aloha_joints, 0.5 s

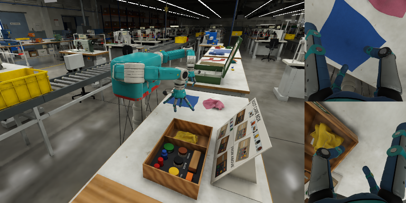R joints 93 64 -85 113 100 -79 -19, 424 -222 162, 1 0 -100, 7 100 0, 59, tips 0 -38 123, 95 0 110, 0 34 123, -95 0 110. L joints 81 69 -71 126 -85 86 70, 369 233 155, 0 0 -100, 100 -8 0, 52, tips 0 33 123, 92 0 112, 0 -33 123, -95 0 110. Torso joints 436. Base. Camera 676 -1057 616, -41 80 -43, 89 46 -1
[1.416, 1.198, -1.244, 2.200, -1.477, 1.499, 1.219, 0.41, 0.000, 0.033, 0.123, 0.092, 0.000, 0.112, 0.000, -0.033, 0.123, -0.095, 0.000, 0.110, 1.631, 1.120, -1.491, 1.972, 1.746, -1.382, -0.340, 0.47, 0.000, -0.038, 0.123, 0.095, 0.000, 0.110, 0.000, 0.034, 0.123, -0.095, 0.000, 0.110, 0.436, 0.000, 0.000, 0.000]

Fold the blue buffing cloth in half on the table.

[1.399, 1.211, -1.244, 2.182, -1.484, 1.496, 1.094, 0.41, 0.000, 0.033, 0.123, 0.096, 0.000, 0.108, 0.000, -0.033, 0.123, -0.097, 0.000, 0.109, 1.655, 1.004, -1.454, 2.052, 1.732, -1.386, -0.478, 0.42, 0.000, -0.033, 0.123, 0.096, 0.000, 0.109, 0.000, 0.033, 0.123, -0.096, 0.000, 0.109, 0.436, 0.000, 0.000, 0.000]
